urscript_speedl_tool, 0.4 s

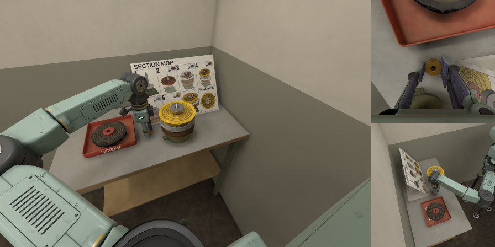R -181 473 452, 0 100 0, -16 0 99, 36. Camera 1314, 0 68 73, 100 0 0

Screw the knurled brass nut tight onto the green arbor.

speedl(in_tool([-0.001, -0.001, -0.093, 0.00, 0.00, 0.00]), a=5)
rq_move(200)
